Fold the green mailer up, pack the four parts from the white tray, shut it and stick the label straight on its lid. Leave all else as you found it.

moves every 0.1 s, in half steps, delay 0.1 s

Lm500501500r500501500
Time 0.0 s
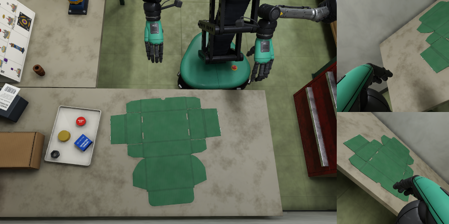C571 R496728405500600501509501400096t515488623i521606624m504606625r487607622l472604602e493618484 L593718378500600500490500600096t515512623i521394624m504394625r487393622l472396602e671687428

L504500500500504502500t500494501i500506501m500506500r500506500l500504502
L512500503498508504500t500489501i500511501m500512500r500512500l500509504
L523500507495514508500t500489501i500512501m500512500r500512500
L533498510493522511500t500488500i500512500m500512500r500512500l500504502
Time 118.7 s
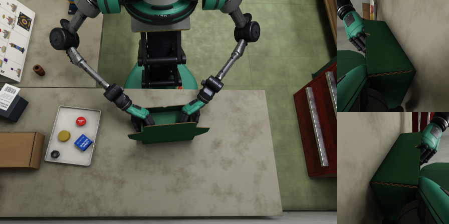C571 R480770324509571430599497510032t515523625i521571626m504570625r487570622l473572609e393727412 L534769329507570429599502512032t515477624i521428626m504430625r488430622l472427609e600736433

R497478494496498500500i500499499 L509478495496502502500
R496458496504498496500 L506458497504504504500i500502500e511486493
R496446504517498496500 L506446503515504508500
R489436509526498499500 L509436509525502509500
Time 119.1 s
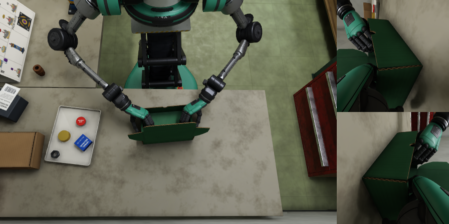C571 R479765323509571431599497510032t515523625i521570625m504570625r487570622l473572609e392725411 L535765328507571430599502511032t515477624i521429626m504430625r488430622l472427609e602735432

R483430510532498499500 L517432514531502507500
R475428511534498502500 L524428517534502506500
R470430513532498503500 L526430519532502505500
R475446511524498503500 L522446517524502503500
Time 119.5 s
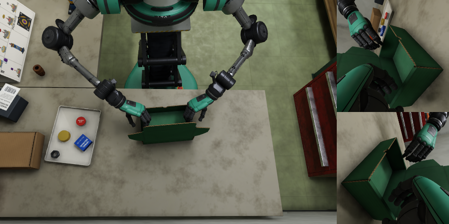C571 R476751326510584447599495511032t515523625i521570625m504570625r487570622l473572609e390718406 L538751331502584446599505511031t515477624i521430626m504430625r488430622l472427609e606728426

R483464508516498502500 L515464512516500502500
R491484505 L507484507510500501500
R496496502504500500500
L500502500
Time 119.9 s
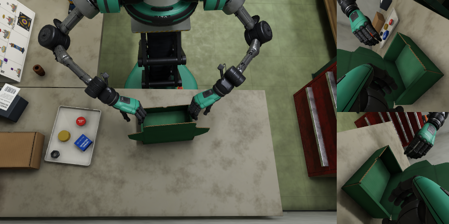C571 R472742328510590458599495511032t515523625i521570625m504570625r487570622l473572609e389714403 L541742335500590457599505511031t515477624i521430626m504430625r488430622l472427609e608724422

hold
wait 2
R502502500 L500502502
R502504498 L500502504
hold
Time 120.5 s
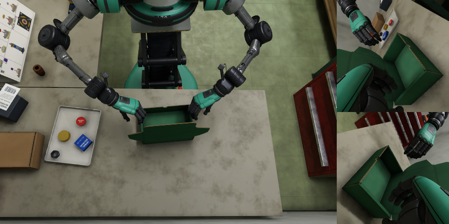C571 R472742328510591459599495511032t515523625i521570625m504570625r487570622l473572609e389714403 L541742335500591458599505511031t515477624i521430626m504430625r488430622l472427609e608724422

L502500502
hold
L500500500
Li500499500
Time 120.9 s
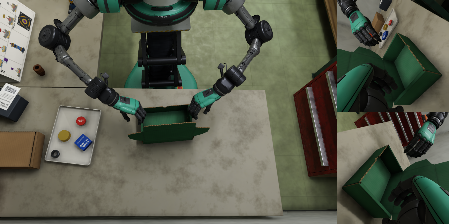C571 R472743328510591459599495511032t515523625i521570625m504570625r487570622l473572609e389715403 L542742335500591458599505511031t515477624i521430626m504430625r488430622l472427609e608724422

Lt500507501i500491502m500495501r500504498l501501500
Lt500519502i501478502m501484502r501518488l503513496
Lt500530500i502473500m502472501r502530467l506528483
Lt501528497i502476497m502471499r502526456l506531464
Lt501518496i502484496m502479498r502512461l504521458
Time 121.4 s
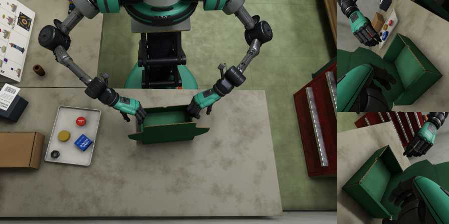C571 R472743328510591459599495511032t515523625i521570625m504570625r487570622l473572609e389715403 L542742335500591458599505511067t514494627i522410628m504415627r489449608l475442604e608724422

Li501492498r501501477l501506471
Lr500499493l500500488
Lr500500498l501500497
Lr500500498l501500498
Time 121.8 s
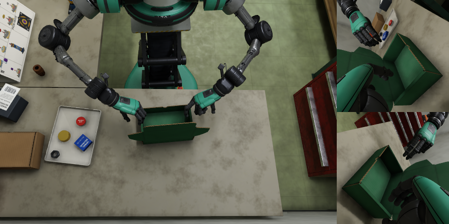C571 R472743328510591459599495511032t515523625i521570625m504570625r487570622l473572609e389715403 L542742335500591458599505511096t515512623i524394624m506394625r490460568l479461563e608724422

Rt500497500i500504501m500502500 Lr500500498
Rt500487502i501515503m500510502r501492497l501496499 Ll500500498
Rt500475501i502524502m501523502r502477479l504480491 Lr500499499
Rt500470498i503530498m502529501r503470458l506468472 Ll500500499
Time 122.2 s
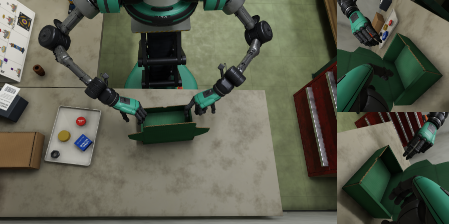C571 R472743328510591459599495511047t515516626i521580628m504576626r488565620l473570609e389715403 L542742335500591458599505511096t515512623i524394624m506394625r490461567l479462561e608724422

Rt500477496m502526498r502481453l505473457
Rr501494466l501487462 Ll500499499
Rr500500485l500498481
Rr500500495l501500495
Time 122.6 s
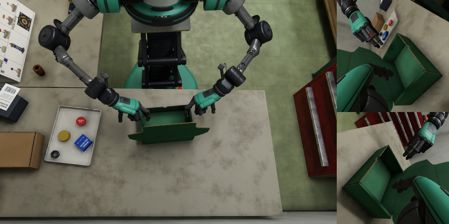C571 R472743328510591459599495511096t515489623i524605625m506605625r490540569l478538564e389715403 L542742335500591458599505511096t515512623i524394624m506394625r490460566l479461560e608724422

Ri500501500l501500498
R496500500500504500500t500512502i500494501m500494500l500501497 L508496499500500502500t500488502i500505501m500506500
R492500499502508498500t500517502i500489501m500488500l500501497 L521488496504500504500t500482502i500511501m500511500
R486500500504514496500i500486500m500487500 L539478494507500509500t500483501i500512500m500512500
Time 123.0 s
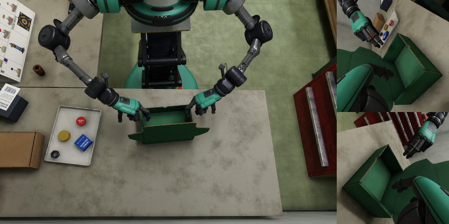C571 R471743328509591459599494509094t515494624i524602625m506603625r490540566l479539561e389715403 L543742335499591458599506511094t515506624i524398625m506397625r490460566l479461560e608724423

R478500500506522497500t500505500i500490500m500488500 L553470490511498513500t500487500i500511500m500512500
R470502497506530497500t500502500i500496500m500495500 L554468488514494518500t499488500i500511500m500512500
R466502494509534495500t500503500i500499500m500499500 L542472486516488520500t499485500i500513500m500512500
R464502496509534493500t500501500i500499500m500499500 L524480486518482522500t500486500i500512500m500512500
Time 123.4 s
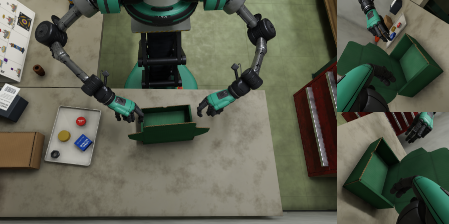C571 R466743328505592462599492491071t515504625i524590626m506590625r490540566l479539560e386713407 L552736333490593466598516514060t515488624i524413626m506413625r490460566l479461560e610721423

R464502496509534493500 L512486485518478520500i500512500m500512500
R466502496509534495500 L505488487518476520500t500498500i500510500m500512500
R466502494509534495500 L504488486518476520500t500499500i500505500m500505500
R466502494509532495500 L503488488518476520500t500502500i500501500
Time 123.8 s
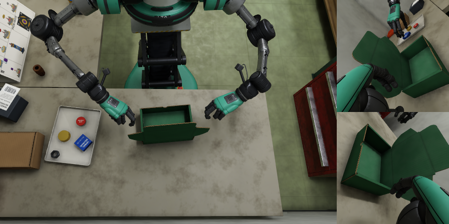C571 R458744327500595468593488466069t515505625i524589625m506589625r490540566l479539560e382710412 L555733330480595476591527533035t515478624i524428625m506428625r490460566l479461560e610721422

R466502496509532495500 L505488489518476520500t501493499i500503499m500502499r500500499l500500499
R464502496509534495500 L505488489516476520500t500499500i500502500m500502500r499500500l500501500
R462502494509534495500 L504488486516476520500t500495499i500503499m500503499l500500499
R457504489509534495500 L504490486518476520500t501489497i499506499m500506498r500500497l500500498
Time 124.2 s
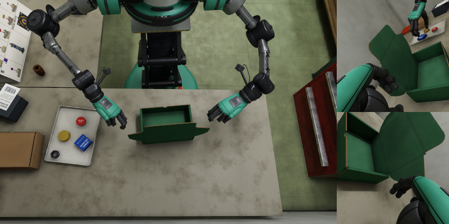C571 R451745326497597474582488444069t515505625i524589625m506589625r490540566l479539560e379707415 L555730328470594484579534551030t515475624i524430625m506429625r490460566l479461560e609722422

R452504483509534495500 L505490489518476522500t500502500i500500501m500500501r501500500l501500500
R446504478509534495500 L505490489518476520500i500498501m500499501r500500501
R444506476509534495500 L505490489516476520500r500500502l500500501
R444506476509534495500 L505488489516476520500
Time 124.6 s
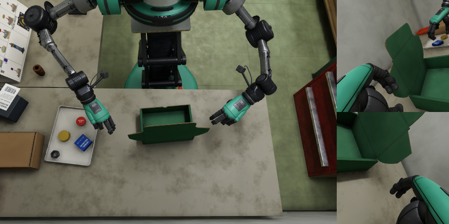C571 R440746323496598482565489425069t515505625i524589625m506589625r490540566l479539560e377704417 L556728325458590490563537569029t515475624i523431626m506431625r490460566l479461559e608723422

R442506476509534495500 L505490489518476520500
R442506476509534495500 L505488489518476520500
R442508476509534495500 L505490489518476520500
R445506474509534495500 L503490488516476520500
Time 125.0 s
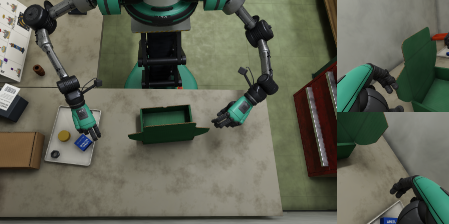C571 R428747318496599489543492410069t515505625i524589625m506589625r490540566l479539560e377703418 L556725323447584493544535583031t515476624i523430625m506430625r490460566l478461559e608723422

R443506474509534495500 L503490490516476520500
R444506476509532495500 L505490490518476520500
R446504478509530495500 L505490490518476520500
R456504481506526497500 L505490489516476520500
